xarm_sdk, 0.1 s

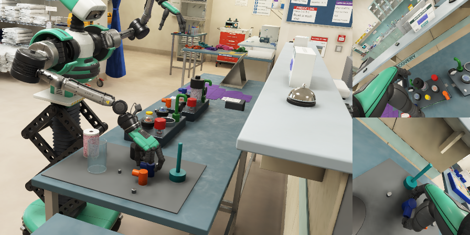R 543 -462 38, 0 0 -100, 99 -13 0, 53, tips 15 13 124, 23 82 126, 7 80 125, -10 40 66, -21 39 59. L 426 252 447, 0 0 -100, -100 0 0, 96, tips 15 12 123, 21 -106 124, 4 -106 125, -13 -107 122, -28 -104 102. Base. Camera 818 -1459 575, -18 93 -33, 97 21 8
right.set_servo_cartesian([543.4, -462.2, 38.2, 179.9, -0.1, 82.8])
right.set_gripper_position(470)
right.move_thumb(15.2, 13.0, 124.3)
right.move_index(23.3, 81.9, 125.6)
right.move_middle(6.7, 80.3, 125.1)
right.move_ring(-9.6, 40.4, 65.7)
right.move_little(-21.3, 38.7, 59.2)
left.set_servo_cartesian([426.3, 252.2, 446.9, -180.0, 0.3, -89.9])
left.set_gripper_position(850)
left.move_thumb(15.1, 12.0, 123.1)
left.move_index(21.1, -105.7, 124.2)
left.move_middle(4.0, -106.2, 125.3)
left.move_ring(-12.5, -106.9, 121.5)
left.move_little(-28.1, -104.4, 102.2)
base.move(0.0, 0.0, 0.0)

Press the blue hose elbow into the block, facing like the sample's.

right.set_servo_cartesian([543.6, -462.0, 38.9, 179.8, -0.1, 82.8])
right.set_gripper_position(399)
right.move_thumb(15.2, 17.0, 124.3)
right.move_index(23.3, 77.7, 125.6)
right.move_middle(6.7, 75.3, 125.1)
right.move_ring(-9.7, 40.2, 66.0)
right.move_little(-21.2, 38.5, 59.2)
left.set_servo_cartesian([426.3, 252.3, 446.8, -180.0, 0.3, -89.9])
base.move(-0.1, 0.0, 0.0)
